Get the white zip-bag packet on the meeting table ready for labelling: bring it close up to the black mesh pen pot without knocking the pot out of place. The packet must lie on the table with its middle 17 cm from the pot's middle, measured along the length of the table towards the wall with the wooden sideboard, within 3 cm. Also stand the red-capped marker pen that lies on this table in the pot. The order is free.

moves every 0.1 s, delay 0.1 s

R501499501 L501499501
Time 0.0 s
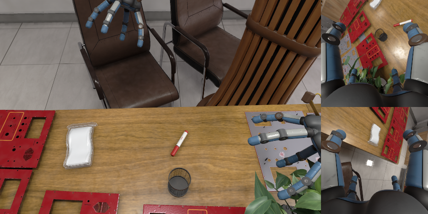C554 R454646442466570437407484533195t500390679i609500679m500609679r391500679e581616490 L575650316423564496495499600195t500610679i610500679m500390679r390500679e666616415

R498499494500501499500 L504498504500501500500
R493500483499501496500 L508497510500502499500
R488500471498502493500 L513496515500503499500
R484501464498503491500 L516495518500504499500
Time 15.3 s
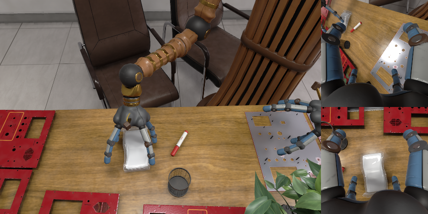C554 R473703345498582443431540560195t500390679i610500679m500611678r389500678e541657466 L613687360434572521530500595195t500610679i610500679m500390679r390500679e689656443

R501479500
hold
hold
hold
R508497505499502500500t500503500i497500500m500496500r503500500
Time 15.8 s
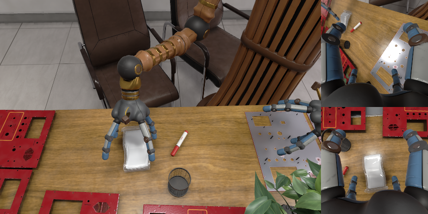C554 R473696345498582443431540560195t500390679i610500679m500611678r390500679e540656465 L613687360434572521530500595195t500610679i610500679m500390679r390500679e689656443

R516496509499504500500t500509500i492500500m500491500r509500500
R523496512499506500500t500511500i489500500m500488500r512500500
R526497513499508500500t500510500i489500500m500488500r511500500
R528499514499508501500t500507500i490500500m500488500r511500500
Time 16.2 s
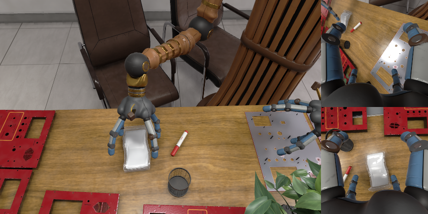C554 R479694348495581442435541563183t500399679i602500679m500601679r399500679e546659468 L613687360434572521530500595195t500610679i610500679m500390679r390500679e689656443

R528501514499508501500t500505500i490500500m500488500r511500500
R527502514499508500500t500505500i490500500m500488500r511500500
R527503514499508500500t500506500i490500500m500488500r511500500
R527503514499508500500t500508500i490500500m500488500r511500500
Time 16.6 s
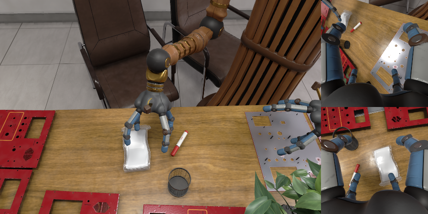C554 R491695354487580442443542571159t500407679i589500679m500586679r413500679e559663476 L613687360434572521530500595195t500610679i610500679m500390679r390500679e689656443

R528504514499508500500t500508500i489500500m500488500r511500500
R528504514499508500500t500509500i489500500m500488500r512500500
R527504514499508501500t500509500i489500500m500488500r512500500
R527505514499508501500t500509500i489500500m500488500r512500500
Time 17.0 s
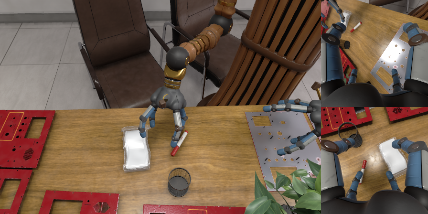C554 R503696359480579443452543576134t500418679i576500679m500571679r427500679e571665485 L613687360434572521530500595195t500610679i610500679m500390679r390500679e689656443

R527506514499508501500t500509500i488500500m500488500r512500500
R527507514499508500500t500509500i488500500m500488500r512500500
R526509514499508500500t500511500i488500500m500488500r512500500e526497517
R525511513500508501500t500512500i487500500m500489500r513500500
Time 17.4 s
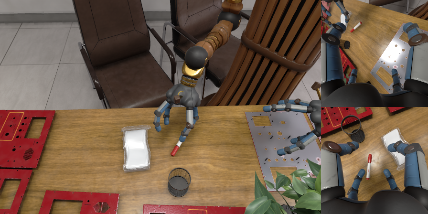C554 R514699365473578444461544581108t500430679i562500679m500557679r441500679e583664493 L613687360434572521530500595195t500610679i610500679m500390679r390500679e689656443

R523514512500507501500t500512500i488500500m500495500r506500500
R520518511499504501500t500513500i494500500m500496500r506500500
R516521509t500513500i495500500
R511521506500500500500t500508497i487500496m500487496r514500496
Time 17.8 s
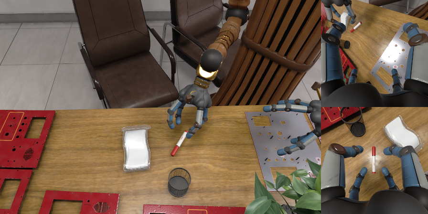C554 R524705370466578447469544584083t500445680i548500679m500548679r452500679e593663500 L613687360434572521530500595195t500610679i610500679m500390679r390500679e689656443

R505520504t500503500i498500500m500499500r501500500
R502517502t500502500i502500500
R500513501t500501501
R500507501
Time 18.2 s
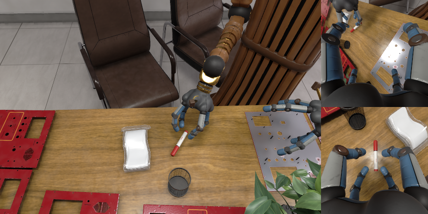C554 R527714371466578447469544584071t500453679i543500679m500543678r457500678e595662502 L613687360434572521530500595195t500610679i610500679m500390679r390500679e689656443

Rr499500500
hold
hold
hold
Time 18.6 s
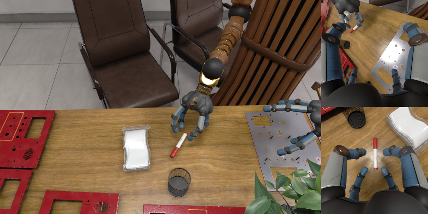C554 R527716371466578447469544584072t500454679i546500679m500545679r455500679e595662503 L613687360434572521530500595195t500610679i610500679m500390679r390500679e689656443

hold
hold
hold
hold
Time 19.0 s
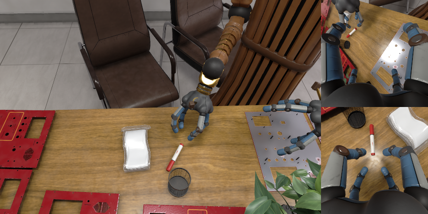C554 R527716371466578447469544584072t500454679i546500679m500545679r455500679e595662503 L613687360434572521530500595195t500610679i610500679m500390679r390500679e689656443

hold
R495499492t500505500i495500500m500495500r505500500
R491498481500498500500
R488500474500497500500t500505500i495500500m500495500r505500500
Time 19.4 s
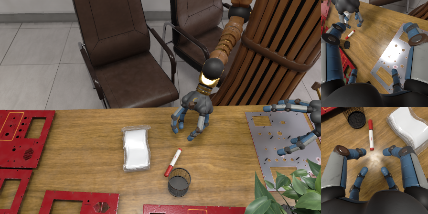C554 R526716370466578447469544584070t500455679i545500679m500545679r455500679e594662501 L613687360434572521530500595195t500610679i610500679m500390679r390500679e689656443

R487503473500497500500t500505500i495500500m500495500r505500500
R491511481t500503499i496500499m500496499r505500499
R495517490500498500500t500512495i483500493m500483493r517500493
R499518497t500502499i497500499m500497499r504500499
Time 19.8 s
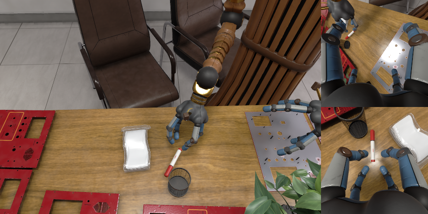C554 R521718359468578446466544583057t500462679i539500679m500538679r462500679e584664493 L613687360434572521530500595195t500610679i610500679m500390679r390500679e689656443

R500514501t500507498i490500497m500490497r510500497
R500507501t500495503i507500504m500508504r492500504
R500502501
hold
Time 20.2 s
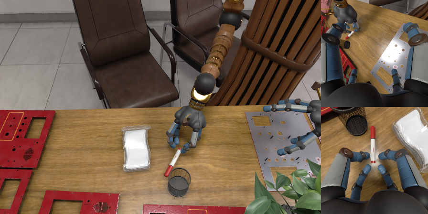C554 R520724358469578446465544583042t500468677i530500676m500530676r471500676e583664492 L613687360434572521530500595195t500610679i610500679m500390679r390500679e689656443

hold
R497497492
R494496482
R493499481
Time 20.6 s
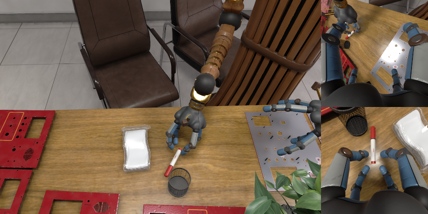C554 R520724357469578446465544583054t500463679i537500679m500537679r463500679e582665491 L613687360434572521530500595195t500610679i610500679m500390679r390500679e689656443

R495502486
R498502493
hold
hold
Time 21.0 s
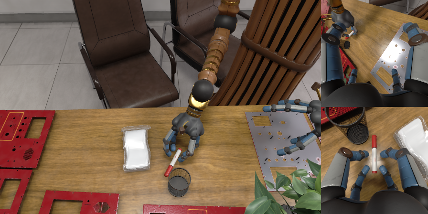C554 R517725350469578446465544583054t500463679i537500679m500537679r463500679e576665486 L613687360434572521530500595195t500610679i610500679m500390679r390500679e689656443

hold
R500502502t500503500i497500500m500497500r503500500
R501504503t500509500i492500500m500491500r509500500
R501505503t500512500i488500500m500488500r513500500
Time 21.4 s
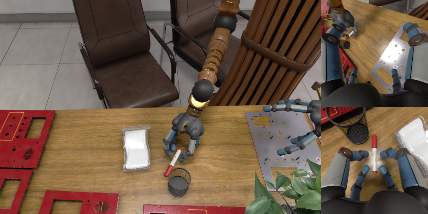C554 R518725350469578446465544583054t500464679i536500679m500537679r464500679e576665486 L613687360434572521530500595195t500610679i610500679m500390679r390500679e689656443

R501506503t500512500i488500500m499488500r512501500
R501506502t500503499i497500499m499498499r502501499
R501506502t500505498i493500497m499494498r506501498
R501505502t500506497i490500495m498492496r508502496
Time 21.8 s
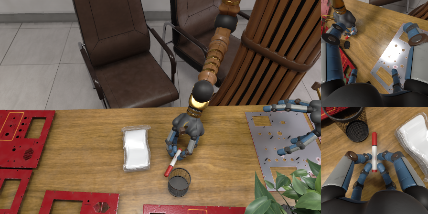C554 R518727351469578446465544583027t500477679i525500679m502523678r478498678e576665486 L613687360434572521530500595195t500610679i610500679m500390679r390500679e689656443

R501505502t500508497i489500495m497491496r509503496
hold
Rt500502499
Rm495495498
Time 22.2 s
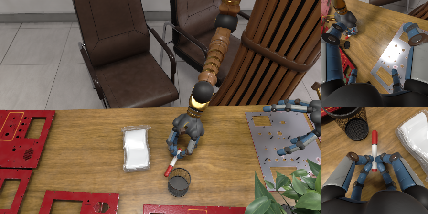C554 R518728351469578446465544583015t500484675i515500674m505518675r483495675e577665487 L613687360434572521530500595195t500610679i610500679m500390679r390500679e689656443

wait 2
R500500501r505505498
R500497501i499500500
R500493501
R500487500
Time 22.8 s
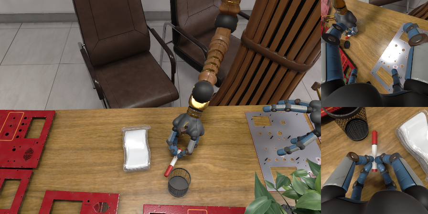C554 R518728352469578446465544583014t500484675i514500673m504518676r482496676e577665487 L613687360434572521530500595195t500610679i610500679m500390679r390500679e689656443

R501482500
R501480501
R500482501
R499489501
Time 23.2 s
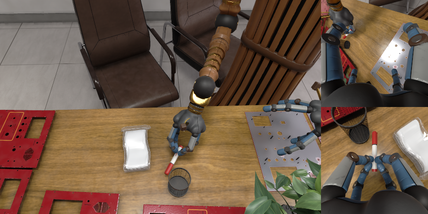C554 R519720351469578446465544583015t500484675i514500674m504518676r482496676e577665487 L613687360434572521530500595195t500610679i610500679m500390679r390500679e689656443

hold
hold
hold
hold
hold
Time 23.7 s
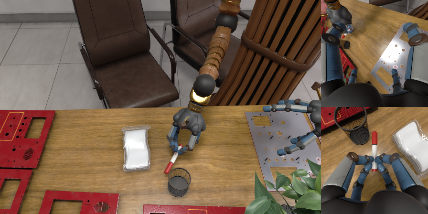C554 R518719351469578446465544583015t500484675i514500674m504518676r482496676e577665487 L613687360434572521530500595195t500610679i610500679m500390679r390500679e689656443

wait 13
R500495500501496502500
R500491499503491505500
R500487499505488508500
R500485499506485511500
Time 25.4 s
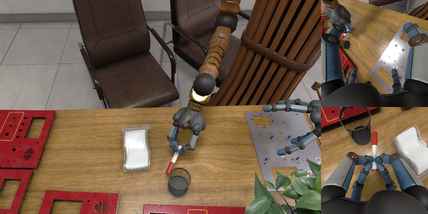C554 R518717351470578446456539581015t500484675i514500674m504518676r482496676e577665487 L613687360434572521530500595195t500610679i610500679m500390679r390500679e689656443

R500482498507482513500
R501480498508480513500
R501479498509479514500
R500479498509479514500
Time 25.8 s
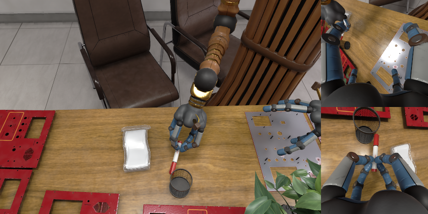C554 R519709350470579446429519568015t500484675i513500674m504519676r482496676e575665485 L613687360434572521530500595195t500610679i610500679m500390679r390500679e689656443

R499479497508479514500
R499479497508478514500
R500479498508478514500
R500478498508478514500
